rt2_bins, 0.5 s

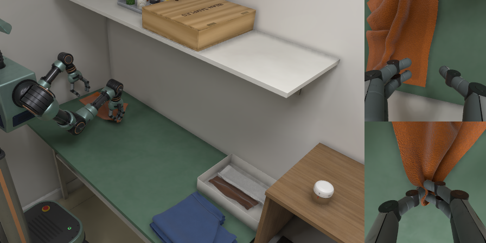R 589 -113 47, 8 13 -99, 97 -22 5, 0, tips 0 -8 146, 12 5 148, -12 6 146. L 583 177 114, 20 -22 -96, -97 8 -22, 46, tips 0 32 145, 12 -31 147, -12 -31 147. Base. Camera -540 -1424 1243, 66 48 -58, 61 -79 4

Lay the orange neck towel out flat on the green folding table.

0 128 128 128 128 128 128 255 128 128 128 128 128 128 128 128 128 151 166 97 169 148 129 162 128 128 128 128 128 128 128 128 128 128 128 128
